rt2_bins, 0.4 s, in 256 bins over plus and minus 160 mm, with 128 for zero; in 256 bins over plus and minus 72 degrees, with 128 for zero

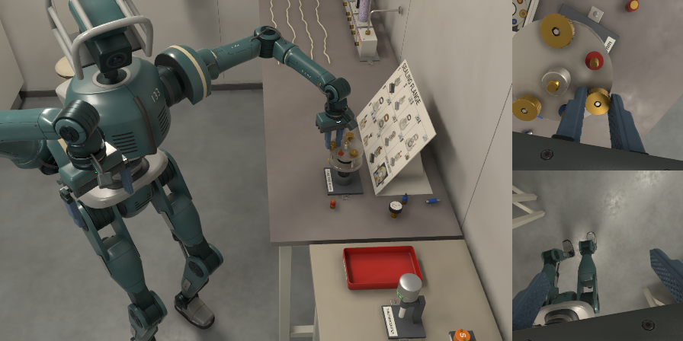R 388 -278 543, 0 0 -100, 0 -100 0, 110. L 377 526 177, 0 0 -100, -50 -87 0, 25. Base. Camera 1142 -597 1337, -51 51 -69, 73 69 -3

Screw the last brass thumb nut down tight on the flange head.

0 128 128 128 128 128 128 0 128 128 128 128 129 43 254 128 128 128
